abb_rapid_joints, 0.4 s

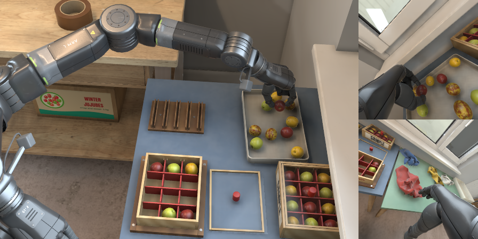R joints 127 29 -65 127 -95 115 -82, 429 -75 187, 0 0 -100, 100 -9 0, 96, tips 15 -12 123, 21 106 124, 4 106 125, -13 107 122, -28 104 102. L joints -51 125 62 53 90 -43 20, 735 556 70, 15 8 -99, -94 -30 -16, 15, tips 15 -25 125, 15 -67 125, 6 -43 68, -10 -40 61, -21 -39 55. Torso joints 87. Camera 801 -382 1034, -24 61 -76, 93 36 0
T_ROB_R: MoveAbsJ [126.5,28.8,-65.4,127.0,-95.4,114.8,-82.4], vmax, fine, tool0;
T_ROB_R: g_MoveTo 96.0;
T_ROB_R: Set_thumb [14.9,-12.0,123.1];
T_ROB_R: Set_index [21.1,105.6,124.2];
T_ROB_R: Set_middle [4.0,106.3,125.3];
T_ROB_R: Set_ring [-12.5,106.7,121.6];
T_ROB_R: Set_little [-28.1,104.4,102.2];
T_ROB_L: MoveAbsJ [-51.2,125.5,62.1,53.1,89.8,-42.8,19.9], vmax, fine, tool0;
T_ROB_L: g_MoveTo 14.8;
T_ROB_L: Set_thumb [15.3,-25.3,124.6];
T_ROB_L: Set_index [15.1,-67.1,125.4];
T_ROB_L: Set_middle [6.2,-43.2,68.4];
T_ROB_L: Set_ring [-10.1,-40.3,60.9];
T_ROB_L: Set_little [-21.3,-39.4,55.4];
Set_torso [86.6];

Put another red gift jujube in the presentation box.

T_ROB_R: MoveAbsJ [126.5,28.8,-65.5,127.0,-95.5,114.7,-82.5], vmax, fine, tool0;
T_ROB_L: MoveAbsJ [-39.4,120.8,57.1,75.8,78.9,-52.1,38.8], vmax, fine, tool0;
T_ROB_L: g_MoveTo 0.0;
T_ROB_L: Set_thumb [15.2,-31.9,122.6];
T_ROB_L: Set_index [15.9,-60.3,123.5];
T_ROB_L: Set_middle [6.3,-43.2,64.9];
T_ROB_L: Set_ring [-10.1,-40.8,58.7];
T_ROB_L: Set_little [-20.6,-39.8,53.7];
